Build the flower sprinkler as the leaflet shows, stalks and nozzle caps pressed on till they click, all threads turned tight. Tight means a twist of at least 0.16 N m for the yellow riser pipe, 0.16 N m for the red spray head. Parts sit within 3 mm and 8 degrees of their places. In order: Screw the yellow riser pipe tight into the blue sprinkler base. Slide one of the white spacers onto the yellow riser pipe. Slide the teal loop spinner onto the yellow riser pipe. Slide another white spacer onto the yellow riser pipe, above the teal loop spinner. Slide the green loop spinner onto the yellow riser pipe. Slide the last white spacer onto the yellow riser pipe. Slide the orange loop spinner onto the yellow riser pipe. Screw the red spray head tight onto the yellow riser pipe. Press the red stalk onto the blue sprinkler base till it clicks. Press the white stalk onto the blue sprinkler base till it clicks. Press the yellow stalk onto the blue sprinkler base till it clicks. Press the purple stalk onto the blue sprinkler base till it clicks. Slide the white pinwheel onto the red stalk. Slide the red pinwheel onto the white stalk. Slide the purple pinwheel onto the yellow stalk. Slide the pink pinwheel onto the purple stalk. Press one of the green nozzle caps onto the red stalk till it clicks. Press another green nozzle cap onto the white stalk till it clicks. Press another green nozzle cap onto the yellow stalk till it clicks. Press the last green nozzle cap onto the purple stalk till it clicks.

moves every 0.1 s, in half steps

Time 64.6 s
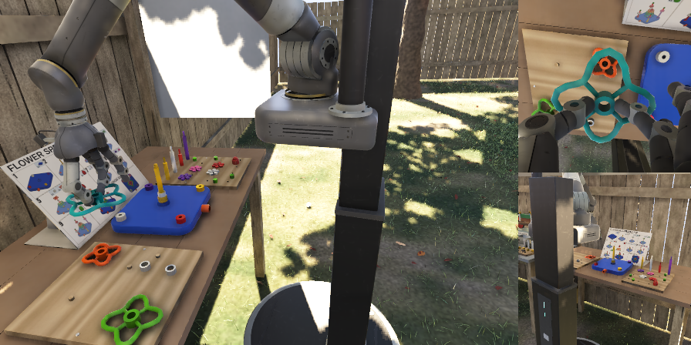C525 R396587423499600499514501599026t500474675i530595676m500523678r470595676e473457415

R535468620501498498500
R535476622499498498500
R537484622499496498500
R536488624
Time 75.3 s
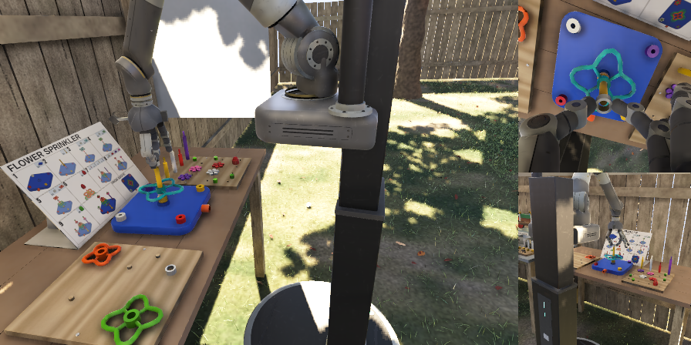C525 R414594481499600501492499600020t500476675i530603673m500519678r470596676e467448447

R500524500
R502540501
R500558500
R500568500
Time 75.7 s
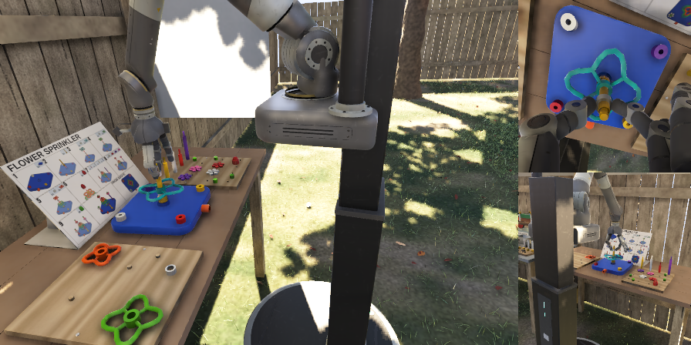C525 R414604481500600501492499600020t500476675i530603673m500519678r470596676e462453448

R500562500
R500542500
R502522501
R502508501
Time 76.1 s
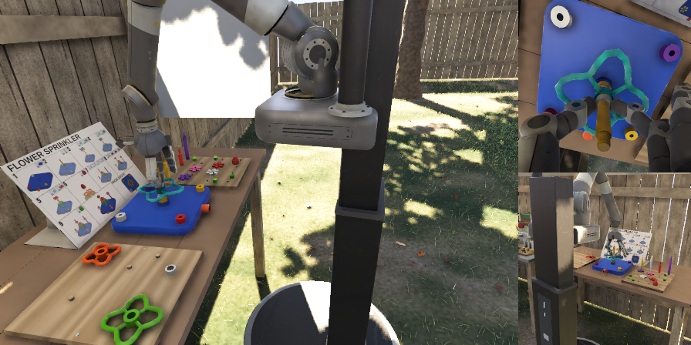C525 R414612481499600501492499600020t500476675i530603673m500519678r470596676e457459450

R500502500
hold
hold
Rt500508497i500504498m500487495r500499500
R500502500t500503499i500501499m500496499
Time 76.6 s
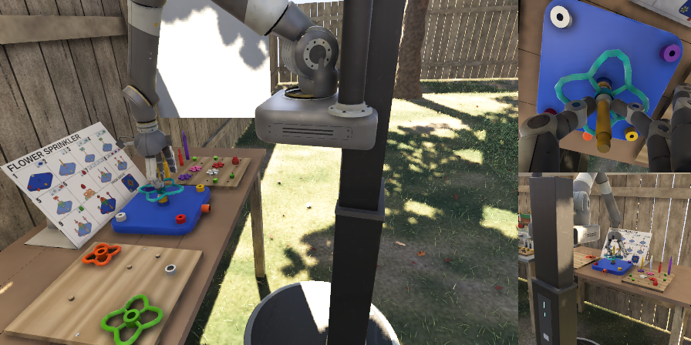C525 R414613481499600501492499600020t500476675i530604673m500519678r470595676e456459451

Rt500499500i500499500m500501500r500501500
R500498500t500498500i500499501m500502500r500501500
R502484501t500496500i500496502m500503500
R502466501t500496500m500503500
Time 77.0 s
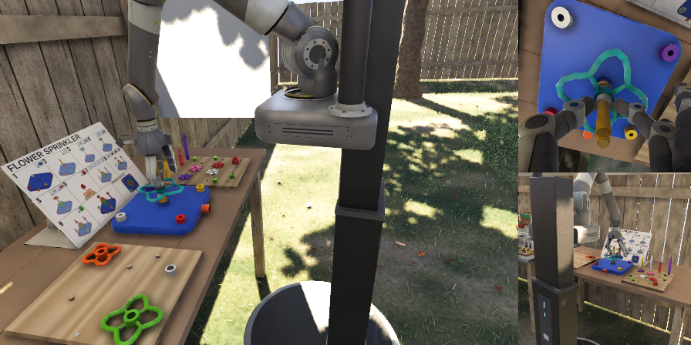C525 R414611481499600501492499600026t500473675i530601674m500523678r470596676e457458450

R500436500t500488500i500511493m500513500r500514492
R500414500i500516490m500513500r500517490
R501416496i500518487r500516490
R502432486i500512491r500515489
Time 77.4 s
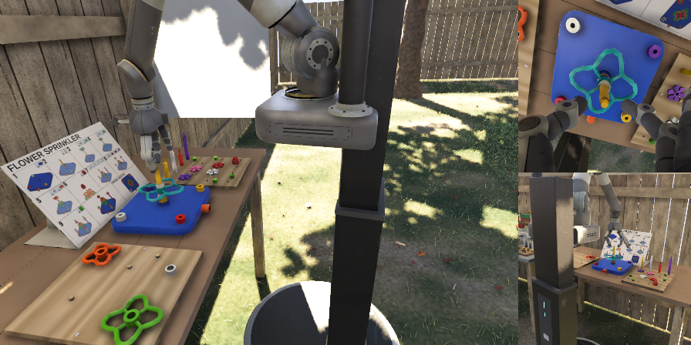C525 R414593480498600501492499600049t500463675i530616665m500535678r470613666e467448447

R504452455i500509492r500513490
R507466423i500507494
R513478394i500504496r500505496
R516488376i500502498
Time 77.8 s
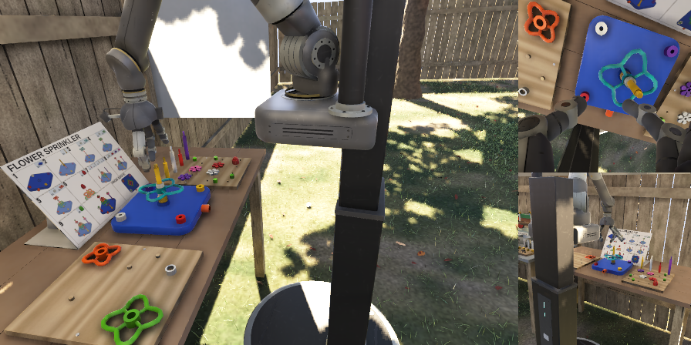C525 R416587465499600501492499600051t500462675i530624658m500536678r470624658e476443439

R516494367i500501499e538496432
R516500366e533502432
R516506367498500499500e528508437
R516512367
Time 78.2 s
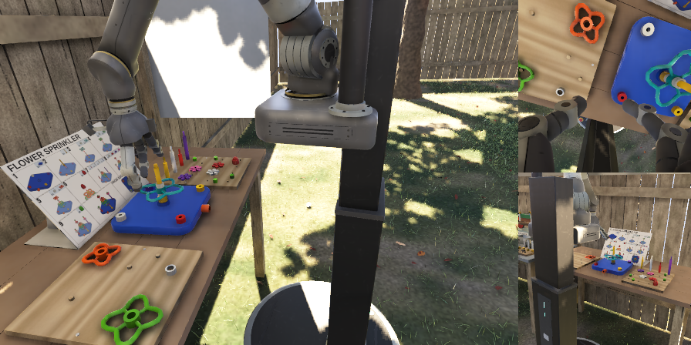C525 R419587432499600501492499600051t500462675i530625657m500536678r470625657e483443423

R515516369
R515522369
R515528369498500499500
R514534373
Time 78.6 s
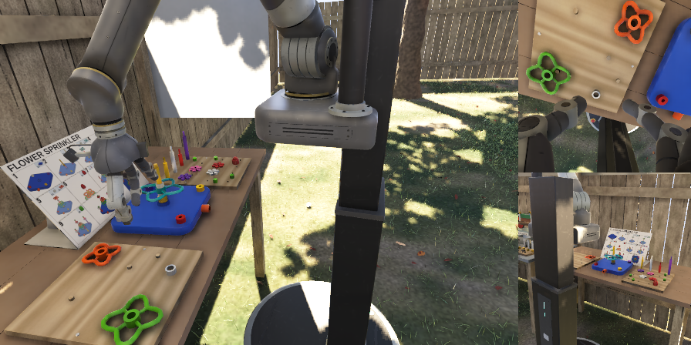C525 R423593402500600501492499600051t500462675i530625657m500536678r470625657e488448409

R516542376
R515552380498498499500
R514566388
R511580399
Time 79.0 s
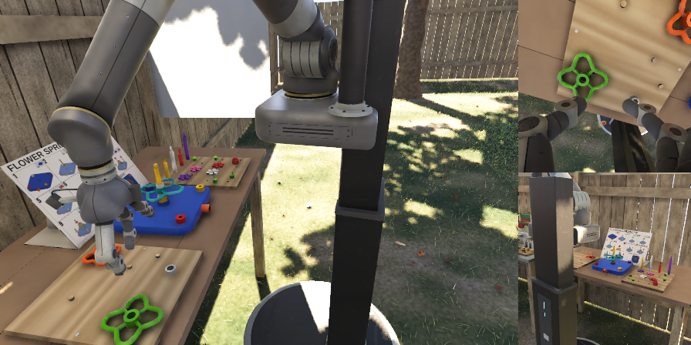C525 R426606376500600501491499600051t500462675i530625657m500536678r470625657e490461395

R509588424
R506588450
R503568476
R500544494
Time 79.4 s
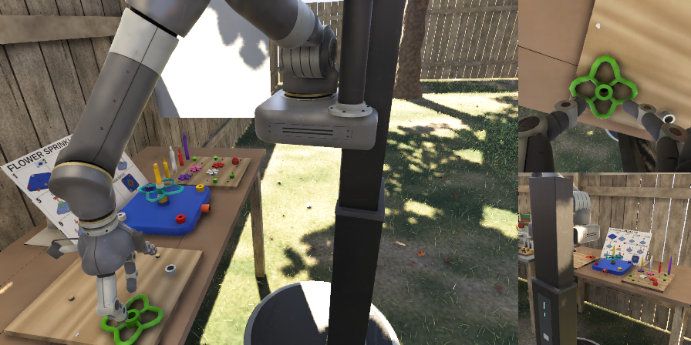C525 R427623366500600501491499600051t500462675i530625657m500536678r470625657e487476385

R498520501
hold
hold
hold
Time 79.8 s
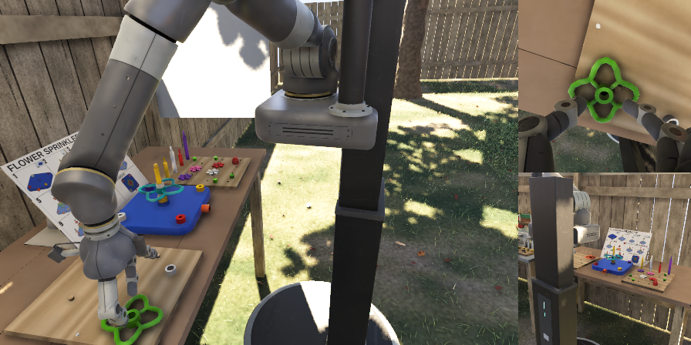C525 R427624366500600500491500600051t500462675i530625657m500536678r470625657e486478385

R501514502t500504500m500495500
R499528502
R499532502t500504500m500495500
R499528502t500504500m500495500
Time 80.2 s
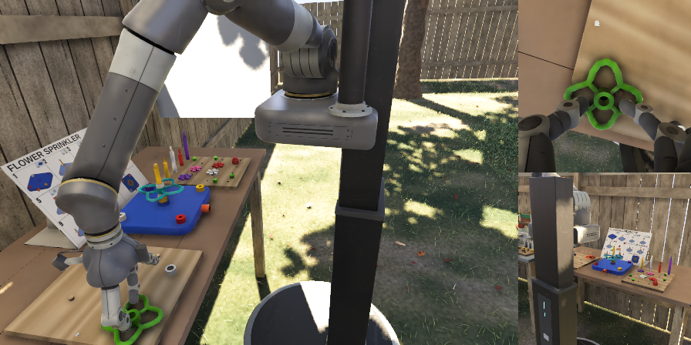C525 R427630366500600500491500600042t500466675i530625657m500531678r470625657e484481385

R501520502t500504500m500495500
R500510500t500504500m500495500
R500504500t500504500m500495500
R500502500t500504500m500495500
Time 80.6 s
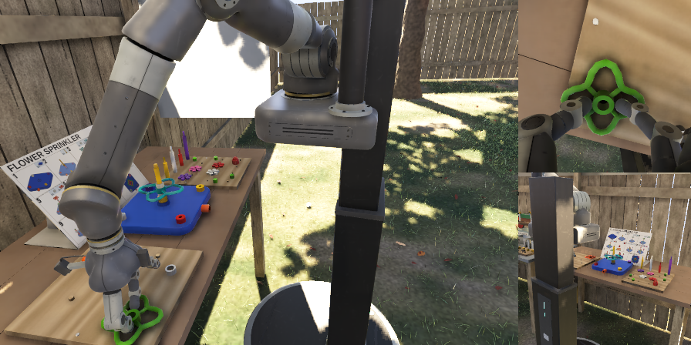C525 R427632366500600500491500600032t500470675i530625657m500525678r470625657e483483384

Rt500504500m500495500
Rt500500501m500499500
Rt500504499i500498502m500492497r500499501
Rt500509497i500493506m500484494r500495504
Rt500514495m500478491r500491507
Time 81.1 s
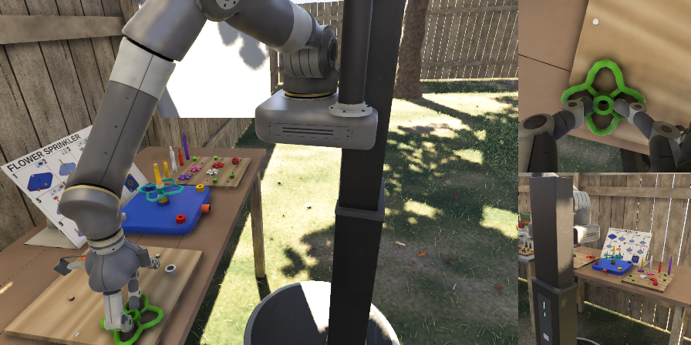C525 R427632366500600500491500600028t500471676i530624658m500523678r470624658e483483384

Ri500492506m500480492r500492506
R500498500t500514496i500492506m500480493r500492506
R500486500i500492506r500492505
R499468502i500492505r500492505
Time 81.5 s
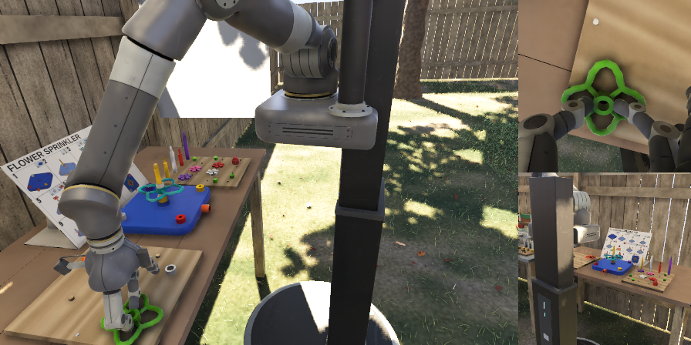C525 R427631366500600500491500600026t500472675i530613667m500522677r470612667e483483384

R500440508i500492505r500492505
R499414518500502500500i500492505r500492505
R495400540i500492505r500492505
R493398562501502498500i500493504r500491504
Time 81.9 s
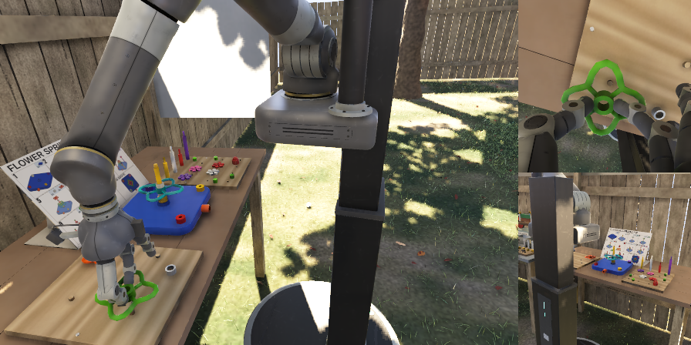C525 R427614371499600500492500600026t500473675i530603673m500522677r470602673e488469389

R490406582501504498500
R488418596501506498500r500495502
R487430606501506498500
R486442612501504498500
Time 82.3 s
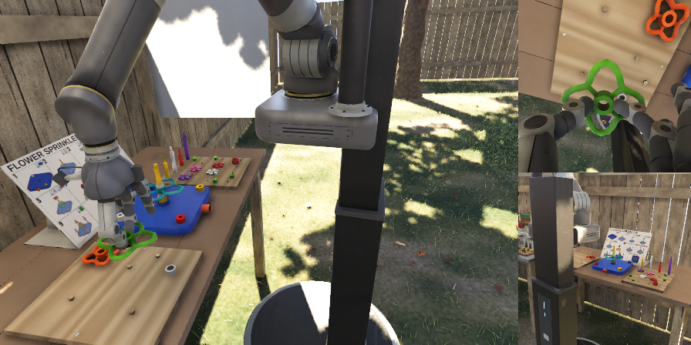C525 R424595391500600499496501600026t500473675i530599675m500522677r470595676e490452403

R486452619500504500500
R485460620500506500500
R485468622501506498500e489474555
R485474622501506498500e486480552
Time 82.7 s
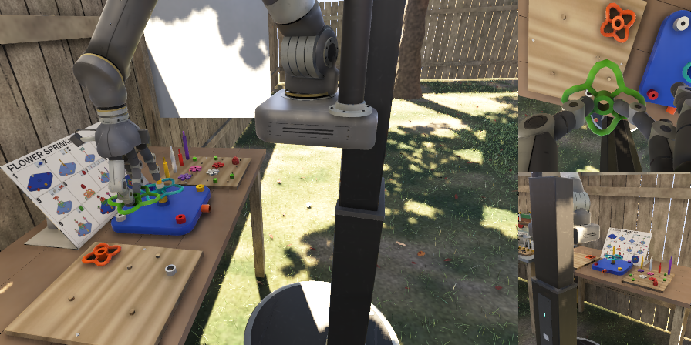C525 R421587414499600499499501600026t500473675i530599675m500522677r470595676e488444417

R484478624500506500500e481482553
R486482627500506500500e479488554
R486490627500506500500
R484494624500506500500
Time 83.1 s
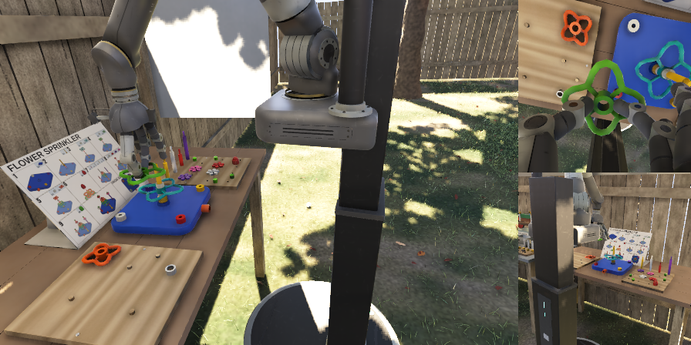C525 R418582446499600498504502600026t500473675i530599675m500522677r470595676e483441430

R484500624500506500500
R487506623500506500500
R488514611500504500500
R489520592500504500500
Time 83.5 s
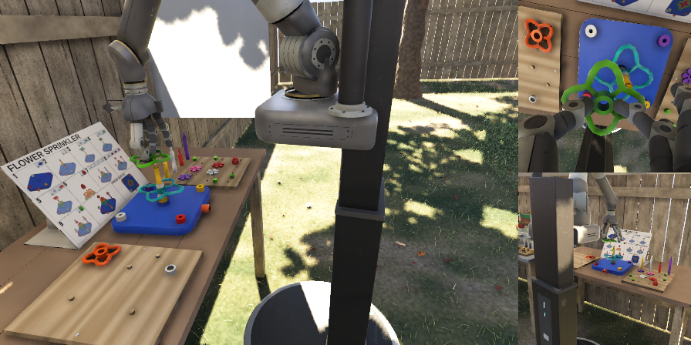C525 R415584472500600497508503600026t500473675i530599675m500522677r470595676e475443442

R492524560
R495520532502502501500
R499512510
hold
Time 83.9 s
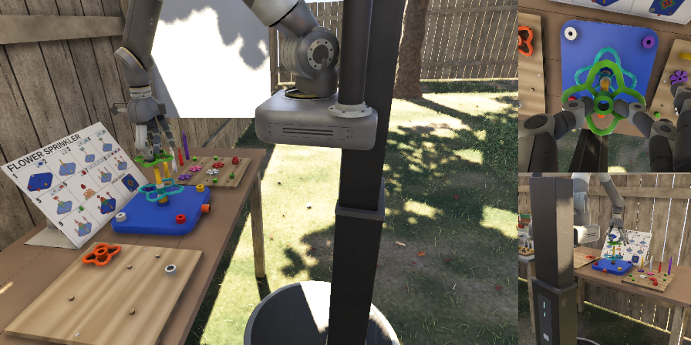C525 R414588481500600497509503600026t500473675i530599675m500522677r470595676e470446446

hold
hold
hold
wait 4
R500506500
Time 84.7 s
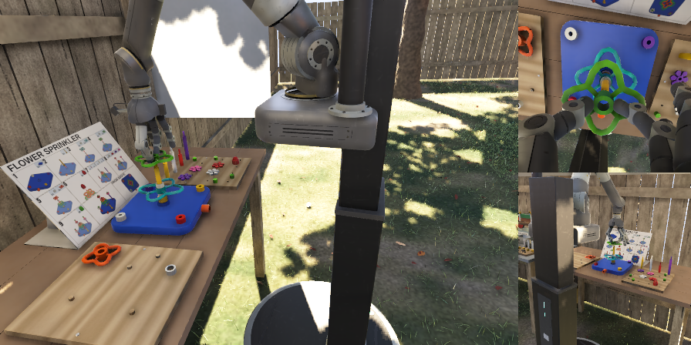C525 R414588481500600497510503600026t500473675i530599675m500522677r470595676e470446446

R502512501
R502516501
R499518502501500502500
R499520502
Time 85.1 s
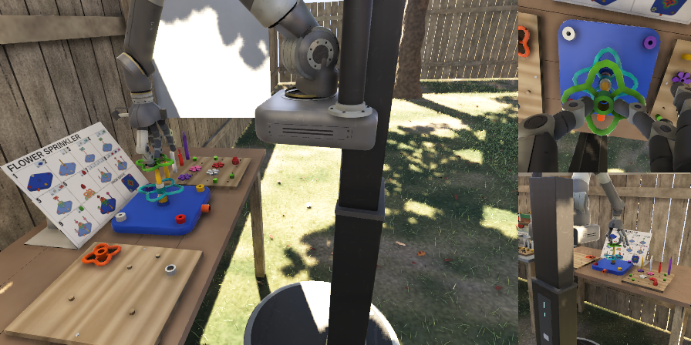C525 R414592481499600498510502600026t500473675i530599675m500522677r470595676e468447446

R502524501500500500500
R502536501
R500546500
R500550500
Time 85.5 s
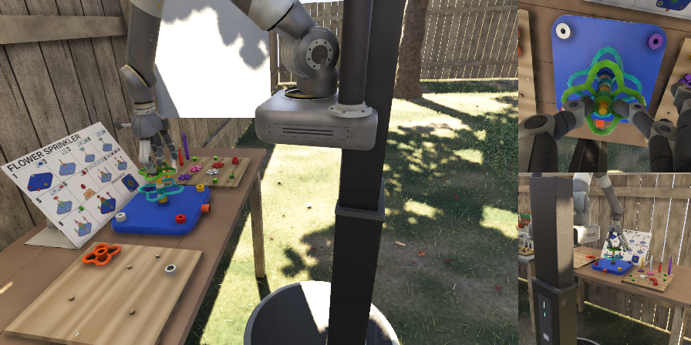C525 R414601481499600498510502600026t500473675i530599675m500522677r470595676e463452447

R500548500
R500536500
R500520500
hold
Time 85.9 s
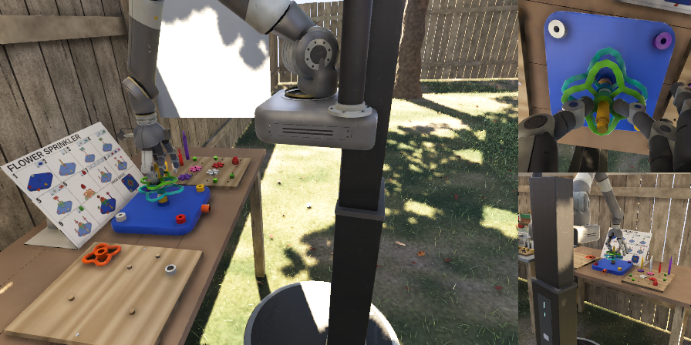C525 R414608481499600498509502600026t500473675i530599675m500522677r470595676e459457449

hold
R500500500
hold
Rt500511496i500499500m500485495
Rt500504499m500495499
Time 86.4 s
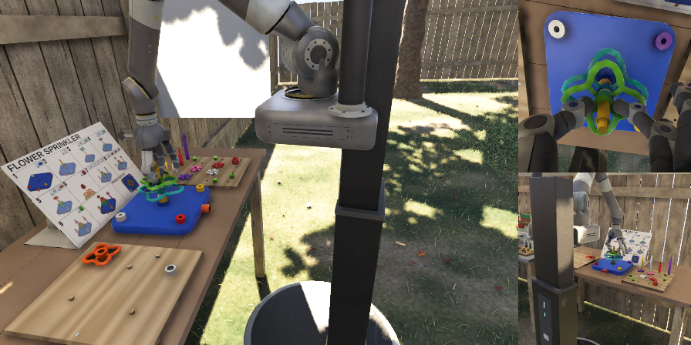C525 R414608481499600498509502600027t500473675i530598675m500522678r470595676e459457449

R500502500t500499500i500501500m500501500
Rt500498500i500501500m500502500
R500498500t500496500m500503500
R502486501t500496500m500504500
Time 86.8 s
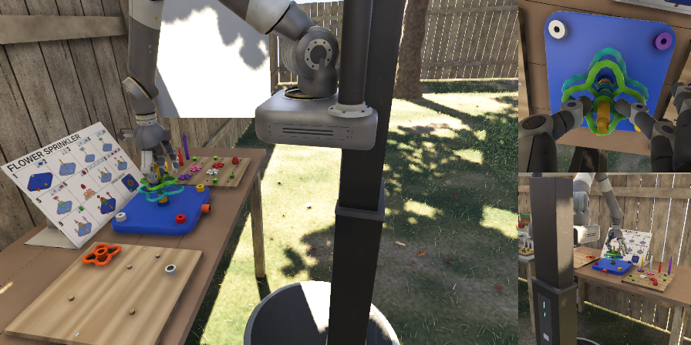C525 R414608481499600498509502600032t500470676i530599675m500525678r470595676e459457449

R502470501t500493500i500512492m500508500r500514493
R500446500t500496500i500519488r500517491
R501432498t500497500i500520487m500505500r500517490
R505438483500496500500i500514490r500516489
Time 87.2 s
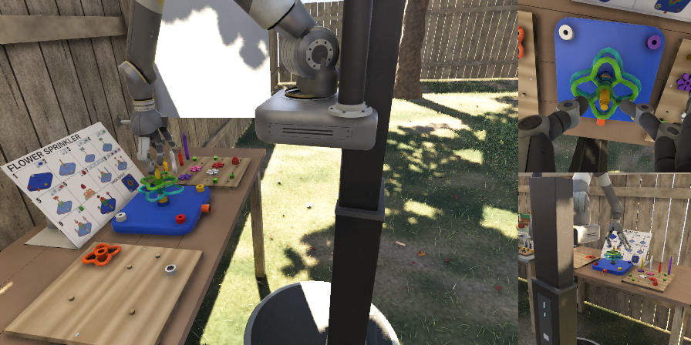C525 R414595480498600498509502600045t500465676i530619662m500533678r470612667e465450447

R513454460501492498500i500507494r500513490
R522470429501486498500i500504496r500509493
R532480401501482498500i500503497
R536490385501478498500r500502498
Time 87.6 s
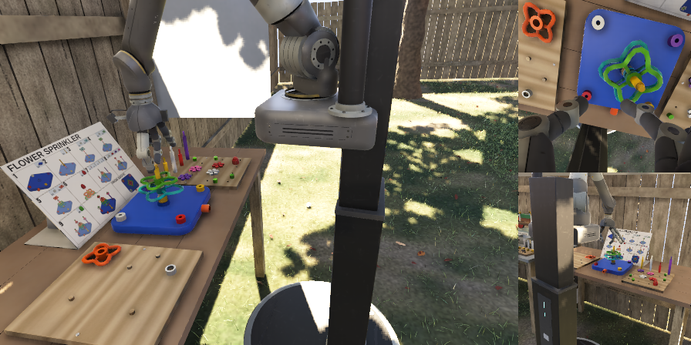C525 R420589463499600498497502600045t500465676i530624658m500533678r470624657e475443440

R537500382500476500500
R539510382500478500500r500501499
R539516382501478498500r500504496e531500442
R536522383501478498500r500504496
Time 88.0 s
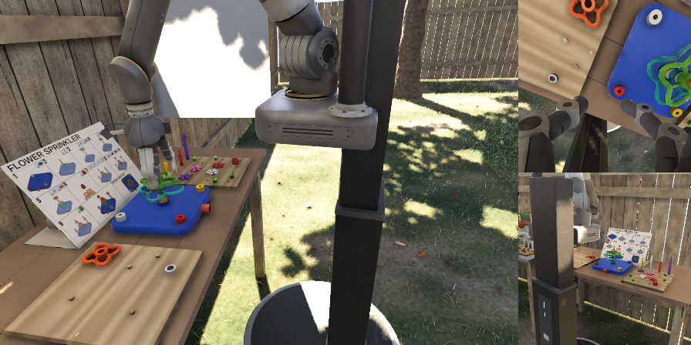C525 R428591436500600499480501598045t500465676i530624657m500533678r470622659e483441428

R536532383500478500500
R535544389500478500500
R535556396500480500500r500503497
R531572405500482500500r500503497
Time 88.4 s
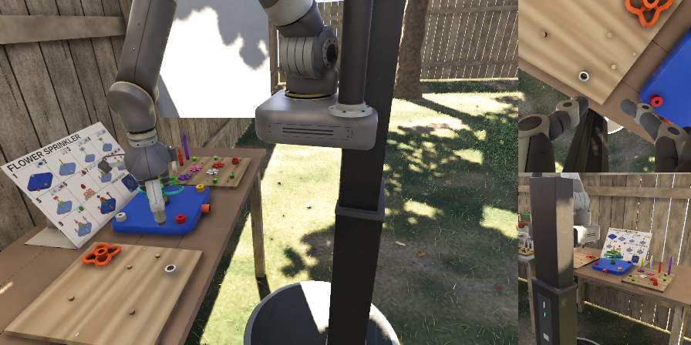C525 R436602412500600500464500593045t500465676i530624657m500533678r470621660e485446415

R524588420500484500500
R516594450500490500500
R509590475498496501500r500503497
R502568492498498501500
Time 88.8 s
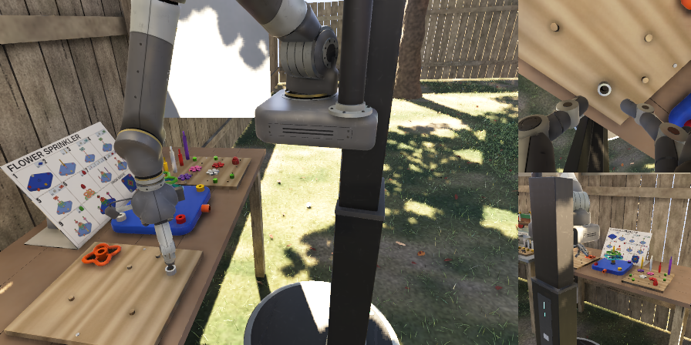C525 R439622402501600501458500591045t500465676i530624657m500533678r470620661e477460405

R498540499
R499518502r500503497
hold
R499500502r500503497
